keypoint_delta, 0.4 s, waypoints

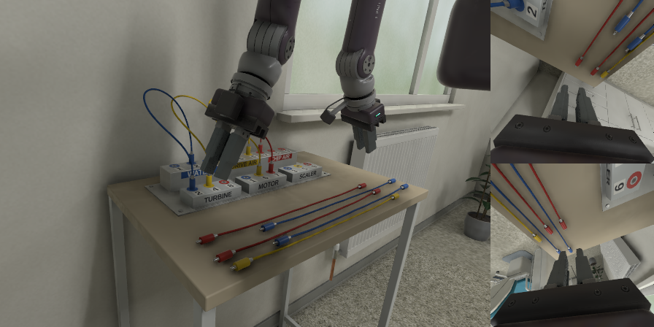R 323 164 748, 39 86 31, -47 -10 88, 18. L -37 154 455, -34 89 -31, 82 12 -56, 18. Base. Camera 284, 2 30 95, 100 -6 0

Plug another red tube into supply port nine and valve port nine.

R483606480544460534532468526 L523619515442453460457463477 B500500500
